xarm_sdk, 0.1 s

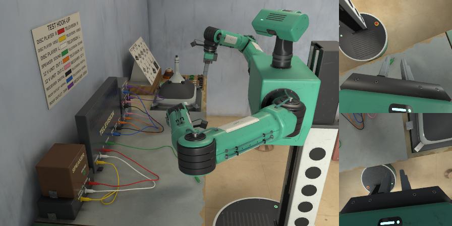R 351 -370 269, 15 0 -99, -1 -100 0, 23. L 369 214 100, -39 24 -89, 51 86 0, 28. Base. Camera 350 1207 809, 11 -89 -44, -99 -12 -2
right.set_servo_cartesian([350.9, -370.3, 269.5, -179.8, -8.4, -0.5])
right.set_gripper_position(179)
left.set_servo_cartesian([368.6, 214.5, 100.4, 179.8, -27.3, 149.1])
left.set_gripper_position(213)
base.move(0.0, 0.0, 0.0)

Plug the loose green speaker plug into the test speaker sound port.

right.set_servo_cartesian([350.2, -370.2, 268.0, -179.7, -8.4, -0.5])
left.set_servo_cartesian([368.5, 204.8, 86.0, 180.3, -28.7, 134.0])
